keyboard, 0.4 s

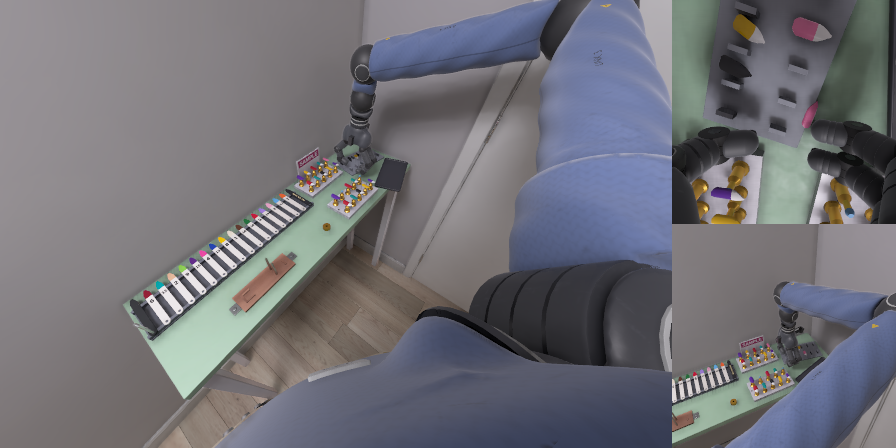R 64 548 753, -7 100 2, 82 7 -57, 46, tips 0 -35 158, 15 33 160, -15 34 160. Base. Camera 573, 0 77 64, 100 0 0

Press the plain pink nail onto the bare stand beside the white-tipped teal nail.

> d6 r7 k2 e5 l3 x1
